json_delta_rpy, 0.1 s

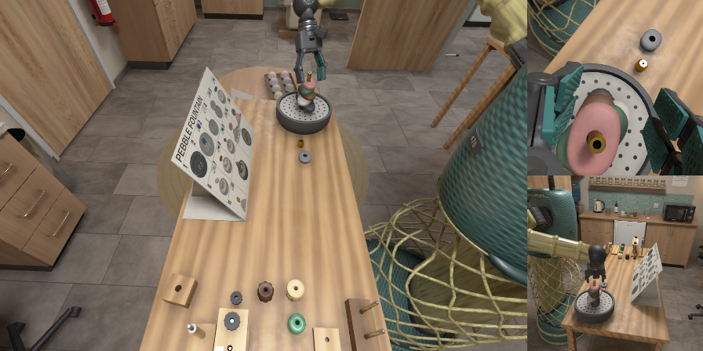R 606 -334 1006, -31 45 -84, 83 56 0, 68. Base. Camera 504 504 1458, 20 -60 -78, -95 -33 1

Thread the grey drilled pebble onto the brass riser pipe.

{"arm": {"position": {"x": -6.0, "y": 24.8, "z": -12.8}, "rotation": {"roll": 0.0, "pitch": 0.0, "yaw": -2.9}}}
